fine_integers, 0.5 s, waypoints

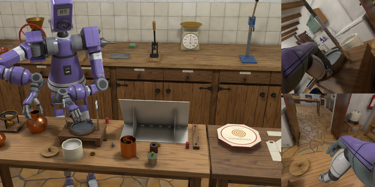R 420 -260 1009, 39 20 -90, 49 -87 2, 63, tips 15 8 125, 23 86 126, 7 86 126, -10 40 66. L 430 -29 912, 47 19 -86, -83 -23 -51, 0, tips 15 -39 122, 20 -53 125, 5 -53 125, -13 -56 121. Base. Camera 2238 -241 1959, -85 30 -43, 34 94 -2
41994,-26047,100882,-28737,-7575,-6726,6312,1512,762,12455,2336,8578,12573,659,8571,12571,-1006,4036,6615,43029,-2943,91239,-21320,15887,-3820,0,1506,-3899,12238,2024,-5326,12510,496,-5281,12455,-1260,-5615,12132,0,0,0

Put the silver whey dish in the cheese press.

42013,-26044,100875,-28735,-7576,-6731,6338,1537,731,12456,2333,8596,12572,656,8590,12573,-1007,4041,6543,43150,-3118,91592,-21767,15817,-3954,0,1731,-6686,10841,1965,-3285,11503,499,-4264,11858,-1202,-5120,11946,-8,12,0
